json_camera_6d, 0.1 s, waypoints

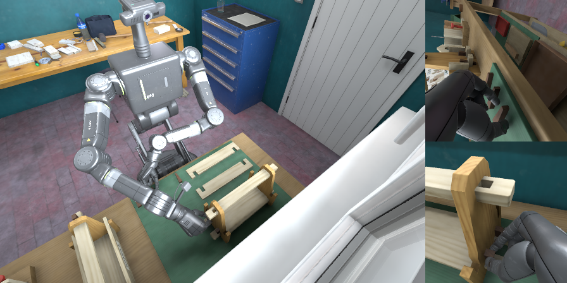R -21 300 792, 43 21 88, 61 66 -45, 2, tips 15 33 124, 16 55 126, 7 45 63, -10 43 56, -22 42 50. L -278 219 940, 32 91 25, 84 -40 36, 14, tips 15 -27 125, 15 -68 126, 7 -44 74, -10 -40 66, -22 -40 59. Base. Camera 880, 1 -66 -75
{"right": {"position": [-0.021, 0.300, 0.792], "rotation": [0.672, -0.724, -0.156, 0.606, 0.659, -0.447], "gripper": 0.002, "thumb": [0.015, 0.033, 0.124], "index": [0.016, 0.055, 0.126], "middle": [0.007, 0.045, 0.063], "ring": [-0.010, 0.043, 0.056], "little": [-0.022, 0.042, 0.050]}, "left": {"position": [-0.278, 0.219, 0.940], "rotation": [-0.433, -0.097, 0.896, 0.842, -0.399, 0.363], "gripper": 0.014, "thumb": [0.015, -0.027, 0.125], "index": [0.015, -0.068, 0.126], "middle": [0.007, -0.044, 0.074], "ring": [-0.010, -0.040, 0.066], "little": [-0.022, -0.040, 0.059]}, "base": [0.000, 0.000, 0.000]}

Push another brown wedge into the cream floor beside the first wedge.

{"right": {"position": [-0.019, 0.311, 0.804], "rotation": [0.657, -0.735, -0.167, 0.608, 0.648, -0.459], "gripper": 0.000, "thumb": [0.016, 0.042, 0.122], "index": [0.018, 0.045, 0.122], "middle": [0.007, 0.045, 0.063], "ring": [-0.010, 0.042, 0.056], "little": [-0.021, 0.041, 0.051]}, "left": {"position": [-0.279, 0.218, 0.939], "rotation": [-0.432, -0.092, 0.897, 0.841, -0.401, 0.364], "gripper": 0.014, "thumb": [0.015, -0.026, 0.125], "index": [0.015, -0.067, 0.125], "middle": [0.006, -0.044, 0.075], "ring": [-0.010, -0.040, 0.065], "little": [-0.022, -0.040, 0.060]}, "base": [0.001, 0.000, 0.000]}
